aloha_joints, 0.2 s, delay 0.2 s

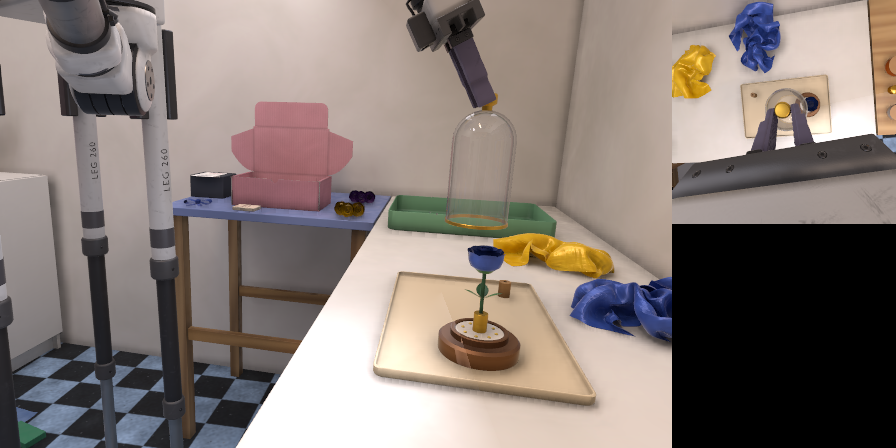R joints 45 108 -75 108 -85 75 38, 765 148 299, 40 23 -88, 50 -87 0, 20. Torso joints 635. Camera 954 -413 263, -56 80 -21, 82 58 3
[0.789, 1.889, -1.317, 1.884, -1.479, 1.310, 0.657, 0.19, 0.635]

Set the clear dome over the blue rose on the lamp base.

[0.849, 1.856, -1.316, 1.800, -1.465, 1.315, 0.506, 0.00, 0.635]
